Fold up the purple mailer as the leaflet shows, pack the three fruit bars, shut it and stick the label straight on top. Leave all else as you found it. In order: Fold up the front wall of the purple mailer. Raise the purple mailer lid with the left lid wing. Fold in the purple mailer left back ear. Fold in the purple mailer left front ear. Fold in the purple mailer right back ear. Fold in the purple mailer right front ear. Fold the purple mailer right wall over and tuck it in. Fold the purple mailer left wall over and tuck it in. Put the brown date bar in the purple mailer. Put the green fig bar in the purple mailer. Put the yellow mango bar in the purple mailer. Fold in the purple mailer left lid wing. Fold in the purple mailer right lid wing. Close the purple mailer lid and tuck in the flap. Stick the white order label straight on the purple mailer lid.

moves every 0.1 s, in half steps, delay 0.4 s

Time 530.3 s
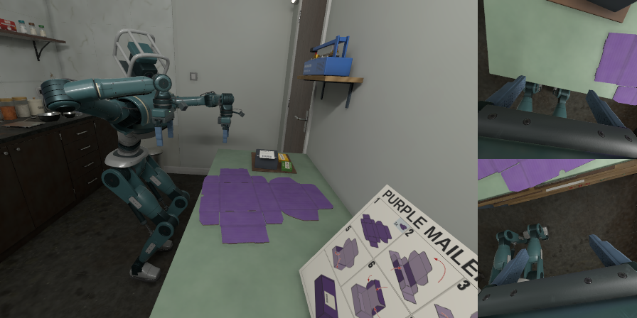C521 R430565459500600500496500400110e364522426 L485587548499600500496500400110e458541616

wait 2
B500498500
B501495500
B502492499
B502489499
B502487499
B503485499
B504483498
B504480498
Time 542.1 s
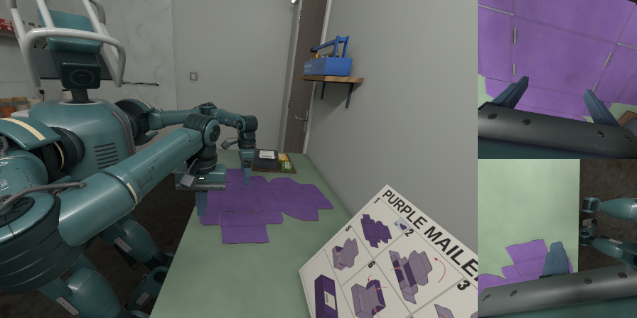C521 R480582367497600506400498492000e443546302 L509598450500600500491500600100e465545510

hold
R489514541
R476526584
R467532606
R467532603
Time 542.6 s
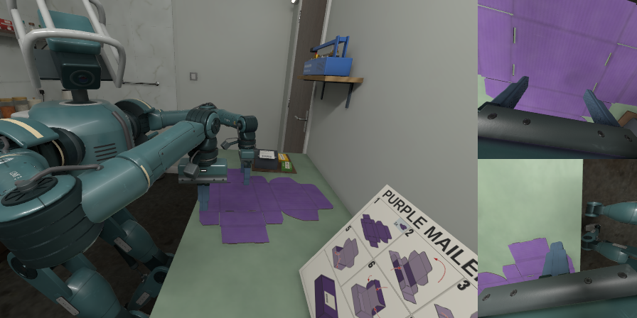C521 R481581369500600500400500491000e445542305 L509598450500600500491500600100e465545510

R470532600
R470530603502500501500
R470530603
R470530603
R470532603
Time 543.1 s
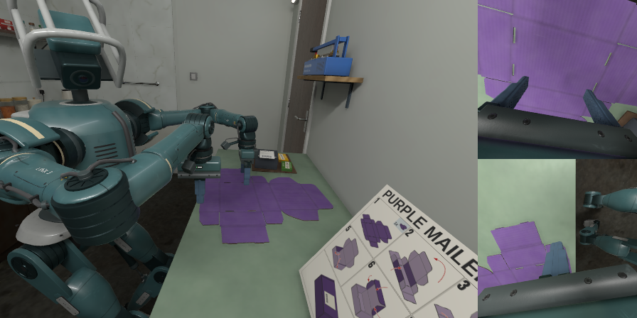C521 R475587388500600499400500491000e454544318 L509598450500600500491500600100e465545510

R470532603
R470532603
R472528594
R482516561
R493506523
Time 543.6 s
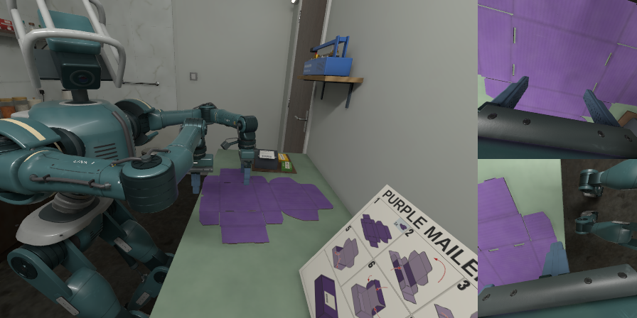C521 R468595415500600500400500491000e462547341 L509598450500600500491500600100e465545510

hold
hold
R508542499 L502548501
R516580500 L503590500499500502500
R514582499500502500500 L502594501
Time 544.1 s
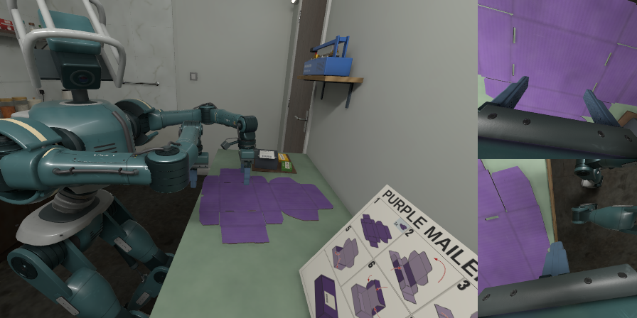C521 R462601434500600500400500491000e463549359 L509598450500600500491500600100e465545510

R506554500 L501564498
R500536500 L498542499
R500526500 L500532500
R500516500 L500516500
L500508500
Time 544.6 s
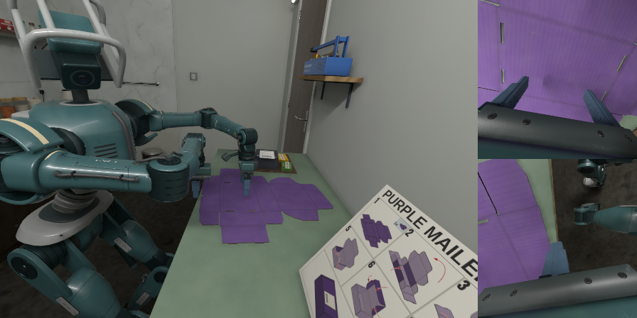C521 R464613434500600500400500491000e463556359 L510612450499600500491500600100e465551510

hold
hold
R501510498 L500516500
R503506497 L500520500
R507506498 L500524500
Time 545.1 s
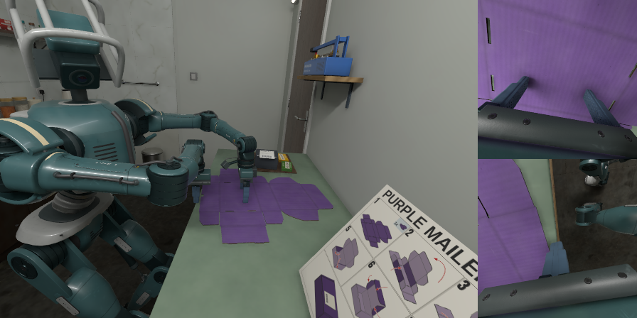C521 R464617434501600500400501492000e463558359 L509617450500600500491500600100e466554510

R514504499
R520502498
R521498500
R516490500
R517482501
R517474501
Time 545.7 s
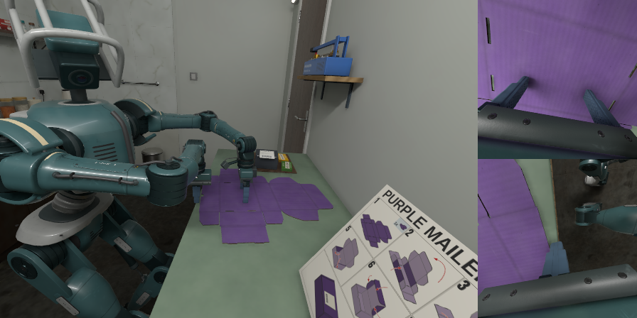C521 R465617434500600500400500492000e462558359 L509617450500600500491500600100e466554510

R520468501
R526460504
R531456503503500497500
R540456508510500498500
R552460510520502498500
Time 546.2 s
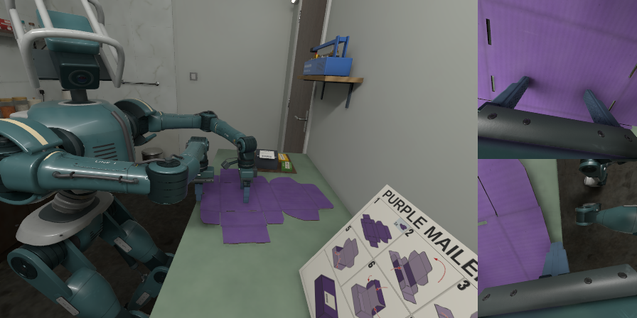C521 R467613434499600500400499491000e463556359 L510617450500600500491500600100e466554509

R566470506533502499500
R577484500540502500500
R580502484544502501500
R573510470544502501500
R564514465541500501500
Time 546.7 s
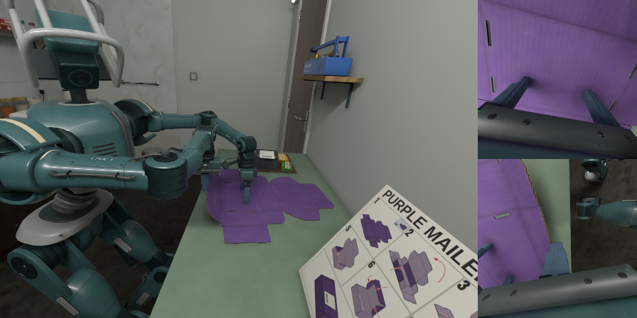C521 R474603435498600508400498491000e463552357 L510617450501600500491500600100e466554509

R556518471536500501500
R547522479528502501500
R536522486520502501500
R518508489513502500500 L496522502
R500490487509500502500 L496520502
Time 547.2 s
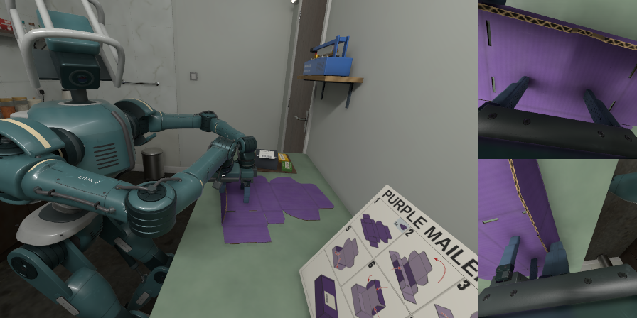C521 R490603430496590544400500491000e461562340 L510617450501600500491500600100e466554509

R482468482513500500500 L496518502
R470456474517500496500
R463456460520500486500 L494516500
R462462452522500474500
R454482461521498457500
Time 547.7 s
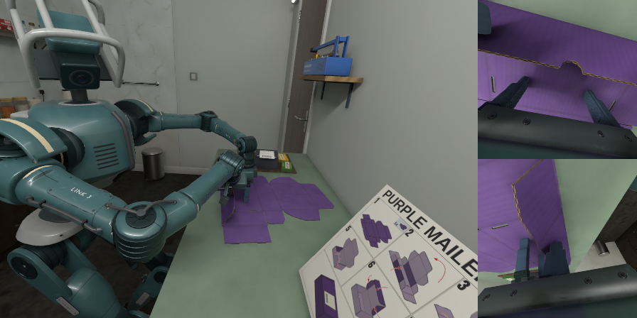C521 R494604427494582557400499491000e457569333 L510617450500600500491500600100e466554509

R449498480517498443500
R463504494511498459500
hold
R502500501
hold
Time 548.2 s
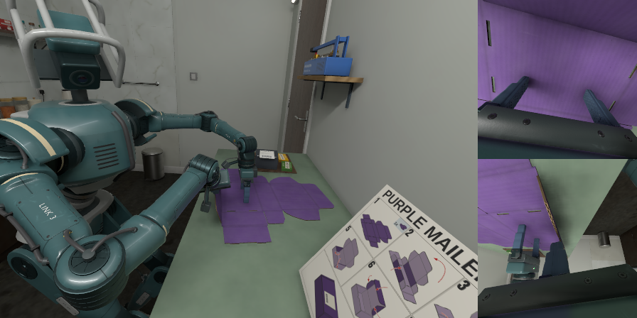C521 R483596418512570571404525492000e447572314 L510617450500600500491500600100e466554510

hold
hold
hold
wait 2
R504504498500500497536
R505506497501498493500
